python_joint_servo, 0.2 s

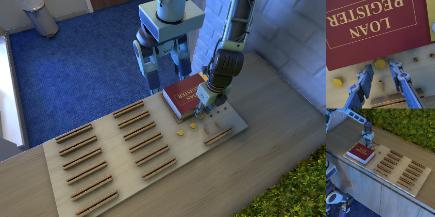R joints -14 44 -38 102 36 47 139, 515 -123 70, 0 0 -100, 1 100 0, 36. Torso joints 389. Base. Camera 716 -445 687, -41 26 -87, 49 87 3
arm.servo_j([-0.246, 0.760, -0.668, 1.777, 0.621, 0.824, 2.425])
arm.gripper.move(0.036)
torso.move(0.389)
base.move(0.000, 0.000, 0.000)

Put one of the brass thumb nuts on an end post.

arm.servo_j([-0.244, 0.764, -0.663, 1.781, 0.626, 0.812, 2.419])
